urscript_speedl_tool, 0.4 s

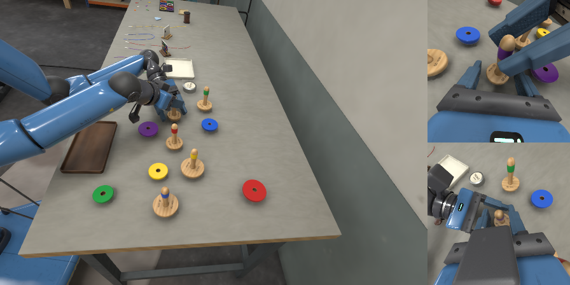R -68 475 596, 46 62 64, 81 0 -58, 42. L -69 536 595, 50 47 -73, -82 0 -57, 73. Camera 558, 11 74 66, 99 -14 0

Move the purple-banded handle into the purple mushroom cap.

speedl(in_tool([0.000, 0.000, 0.001, 0.00, 0.00, 0.00]), a=5) # right
rq_move(251) # right
speedl(in_tool([-0.001, 0.002, 0.002, 0.00, 0.00, 0.00]), a=5) # left
rq_move(165) # left
